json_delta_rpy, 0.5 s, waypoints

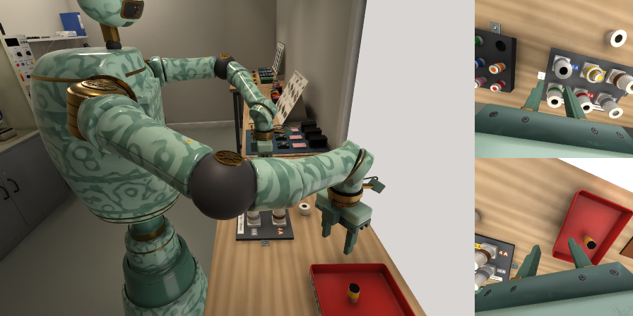R 518 -358 99, 1 0 -100, 35 -94 0, 54. L 442 4 105, 0 -1 -100, -21 -98 1, 38. Base. Camera 234 -763 563, 13 88 -46, 98 -18 -6

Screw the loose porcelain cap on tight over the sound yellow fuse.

{"right": {"position": {"x": 13.2, "y": 185.5, "z": -7.2}, "rotation": {"roll": -0.2, "pitch": 0.1, "yaw": 18.7}}, "left": {"position": {"x": -23.9, "y": 154.4, "z": 0.4}, "rotation": {"roll": 0.2, "pitch": 0.2, "yaw": 0.0}}, "base": {"forward": 0.2, "left": -0.1, "turn_left": 0.0}}
